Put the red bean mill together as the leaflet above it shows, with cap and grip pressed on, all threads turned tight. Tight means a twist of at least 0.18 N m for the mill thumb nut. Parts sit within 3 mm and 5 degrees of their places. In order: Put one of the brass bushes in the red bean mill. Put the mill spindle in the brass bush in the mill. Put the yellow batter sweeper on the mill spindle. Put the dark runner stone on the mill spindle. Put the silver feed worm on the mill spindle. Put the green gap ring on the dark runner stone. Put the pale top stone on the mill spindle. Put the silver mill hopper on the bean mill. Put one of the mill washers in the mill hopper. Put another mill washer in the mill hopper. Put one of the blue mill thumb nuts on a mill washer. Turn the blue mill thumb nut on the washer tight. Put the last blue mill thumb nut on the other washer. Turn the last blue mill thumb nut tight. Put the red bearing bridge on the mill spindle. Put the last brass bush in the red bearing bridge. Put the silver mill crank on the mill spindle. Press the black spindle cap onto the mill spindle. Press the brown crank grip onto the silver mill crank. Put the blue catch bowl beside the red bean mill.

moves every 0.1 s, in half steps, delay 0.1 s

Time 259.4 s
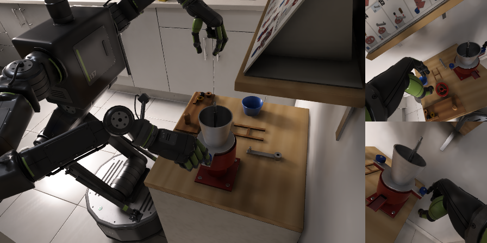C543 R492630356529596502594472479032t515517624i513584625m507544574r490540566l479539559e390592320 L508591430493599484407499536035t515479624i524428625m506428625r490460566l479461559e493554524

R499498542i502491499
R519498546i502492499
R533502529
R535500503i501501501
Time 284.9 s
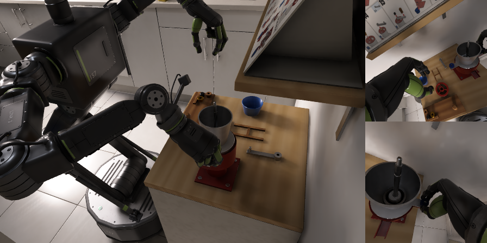C543 R502628358510598515584500446015t513529624i524557625m506560625r490543556l478542551e411587324 L508591430493599484407499536035t515479624i524428625m506428625r490460566l479461559e492554524

Rt511534486
Rt506517495i498491497m499490496
Rt500499500i500501500m499500500
Rt500498500i500503500m500502500
Rt501496500i500505500m500504500
Rt502491500i499514500m501511500r500498502l500499502
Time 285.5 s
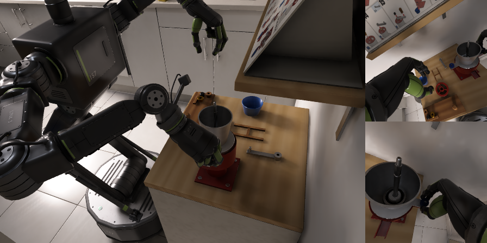C543 R502628358510598515584500445019t512527624i525559625m506562626r490543556l478542551e411587324 L508591430493599484407499536035t515479624i524428625m506428625r490460566l479461559e492554524

Rt502491500i499514500m500512499r500499504l500499503
Rt501497500i499509500m500507499r500497505l501497504
Rt501502501i499502500m499501500r500499506l501499505
hold
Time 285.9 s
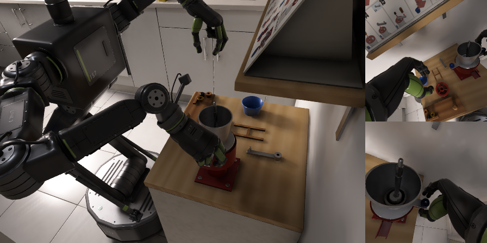C543 R502628358510598515584500445039t514519624i524573625m507574625r490541559l478540554e411587324 L508591431493599484407499536035t515479624i524428625m506428625r490460566l479461559e492554524

Rm500499500r500500504l500500503
Rt500501500
Rr500500502l500500502
hold
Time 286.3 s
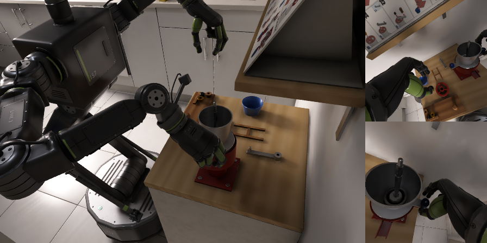C543 R502628358510598515584500445035t515522625i524572625m506572625r490540565l478539558e411587324 L508591430493599484407499536035t515479624i524428625m506428625r490460566l479461559e492554524

R499498502500494500500r500500501
R499498502500486500500
R498496499500478500500
R498496499500470500500
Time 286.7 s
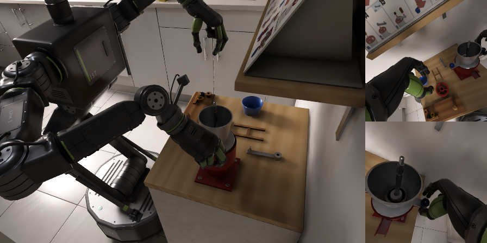C543 R502628358509598516587500451035t515522625i524572625m506572625r490540566l478539559e411587324 L508591430493599484407499536035t515479624i524428625m506428625r490460566l479461559e492554524

R499498502500466500500
R499498502501466498500
R499498502501466498500
R497498500500466500500
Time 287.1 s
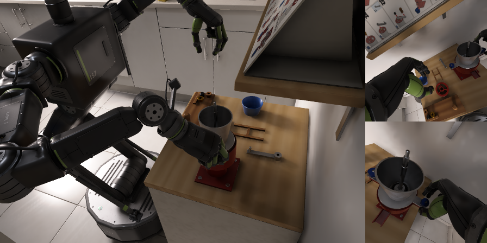C543 R502628358505598518597500474035t515522625i524572625m506572625r490540566l478539559e408588323 L508591430493599484407499536035t515479624i524428625m506428625r490460566l479461559e492554524

R498498499500466500500
R499498502500466500500
R499498502500470500500
R499496502500476500500
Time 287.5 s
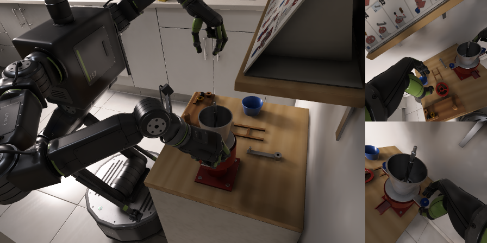C543 R502628358500598518600500499035t515522625i524572625m506572625r490540566l478539559e407588323 L508591430493599484407499536035t515479624i524428625m506428625r490460566l479461559e492554524

R499496502500486500500
hold
hold
R499498502498498499500t500502500i500498500m500499500
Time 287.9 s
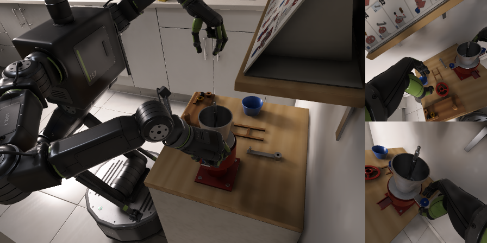C543 R502628358499598519600500507035t515522625i524572625m506572625r490540566l478539559e407589323 L508591430493599484407499536035t515479624i524428625m506428625r490460566l479461559e492554524

R499500502498490499500t500506500i500495500m500495500
R499500502500482500500i500495500
R500498500500486500500t500505500i500495500m500495500
Rt500501500i500495500m500495500
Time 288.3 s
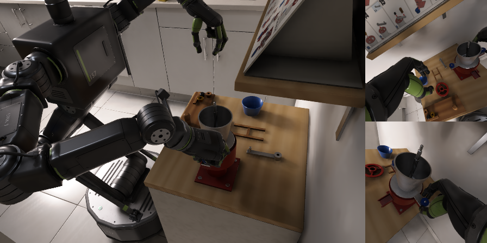C543 R502628358497598518599500516026t515527625i524568626m506568625r490540566l478539559e407589323 L508591430493599484407499536035t515479624i524428625m506428625r490460566l479461559e492554524

Ri500495500m500495500
Ri500494500m500495500
R500498503i500494500m500495500
Rt500503500i500499500m500499500
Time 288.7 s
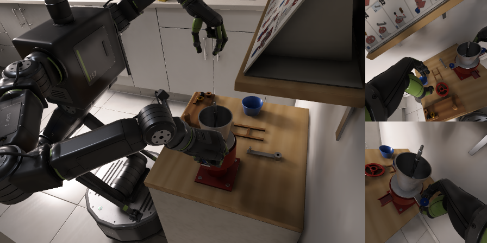C543 R502628358498598518599499517021t515526625i524562626m506562625r490540566l478539559e408590323 L508591430493599484407499536035t515479624i524428625m506428625r490460566l479461559e492554524

Rt501518495i499494497m499495497r500500499l501500499
Rt503532488i498488494m499489494r500500497l501500497
R498498503500508500500t505540482i497482493m499484492
R499496502500522500500t505537483i497482493r500500497l501500497
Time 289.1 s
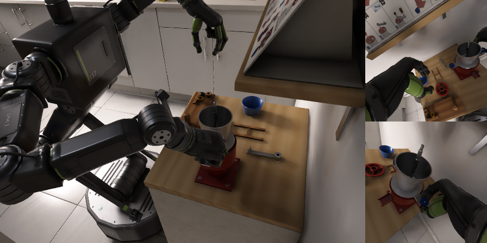C543 R502628358497598518599500516017t514529624i524561625m506561624r490540564l479539558e408590323 L508591430493599484407499536035t515479624i524428625m506428625r490460566l479461559e492554524

R499496502500532500500m499484492r500500497l500500498
R499496502500534500500l500500498
R500496500500536500500t509536484m500483492r500500497l500500498
R500496500498536499500
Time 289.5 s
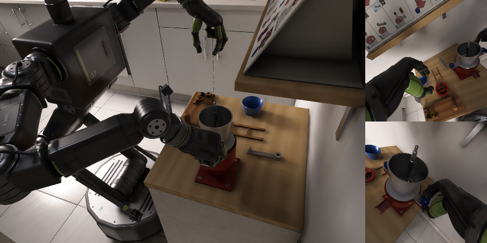C543 R502628358501598518600500494015t510530624i525559625m504561625r490540561l479540555e407589323 L508591430493599484407499536035t515479624i524428625m506428625r490460566l479461559e492554524

R500496500498536499500t512536484r500501497l500501498e504488501
R500496500500536500500
R500496500500532500500t514536483m498481490l500501498
R501496498500522500500t514537483r499501498
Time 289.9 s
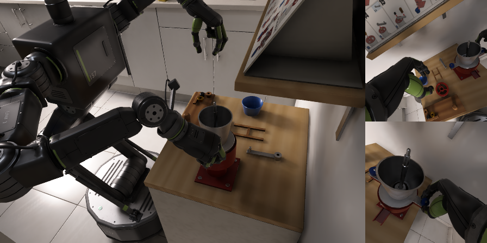C543 R502628358505598517595500470015t511530624i525557625m508563625r490541558l479540553e407587323 L508591431493599484407499536035t515479624i524428625m506428625r490460566l479461559e492554524

R500494497500516500500
R500494497498514499500
R500494497498514499500t513536483m496479489r500502499l500501499
R500494497500514500500
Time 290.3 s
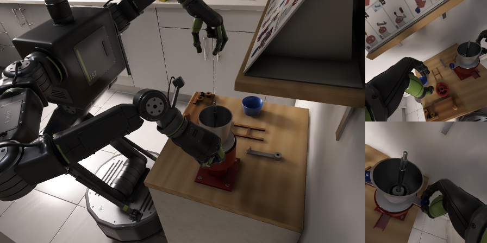C543 R502628358507598516591500459014t511530624i525557624m509563625r490541556l478541551e409587323 L508591431493599484407499536035t515479624i524428625m506428625r490460566l479461559e492554524

R498494496500514500500
R499494494500514500500t514536483i496487494
R497498500500500500500
hold
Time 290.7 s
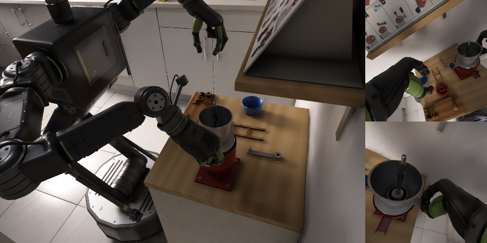C543 R502628359508598516588501453014t514530624i524556624m505563625r490543556l478542551e410587324 L509591431493598484407499536035t515479624i524428625m506428625r490460566l479461559e492554524

hold
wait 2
Rt509532487i498488495m501481491
Rt505515496i499494498m501491497
Rt500499500i500501500m499500500
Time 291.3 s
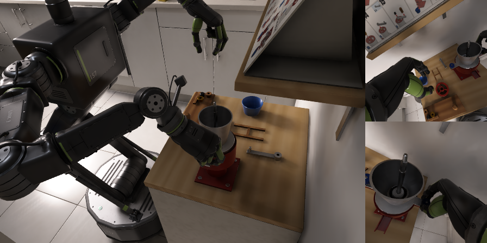C543 R502628359508598516590500456014t515531624i523557624m505563625r490543556l478542551e410587324 L508591431493599484407499536035t515479624i524428625m506428625r490460566l479461559e492554524

Rt500498500i500502500m498502500
Rt500496500i500504500m498504500
Rt501491499i500512500m499509499r500499502l500499501
Rt500492500i500514500m501509499r500498506l501498505
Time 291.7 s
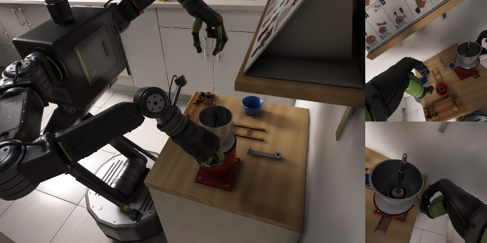C543 R502628359508598516589500455020t515528624i524560625m505566626r490543556l478542551e410587324 L508591431493599484407499536035t515479624i524428625m506428625r490460566l479461559e492554524

Rt500496500i500510500m502504500r500499505l500498504
Ri500503500r500499503l500500504
Rm501498500r500498504l501499504
Rm500499500l501499504
